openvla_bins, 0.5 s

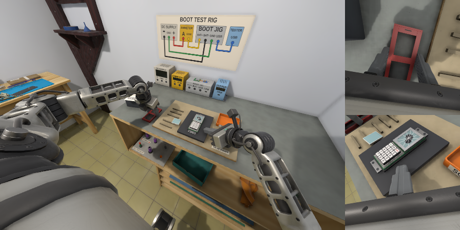R 156 70 520, -43 -5 90, 85 -35 39, 0. L -111 -16 649, 16 51 84, 88 32 -36, 51. Base. Camera 435, 0 -75 -66

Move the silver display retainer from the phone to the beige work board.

128 128 128 128 128 128 0 128 122 123 128 128 128 144 128 128 128
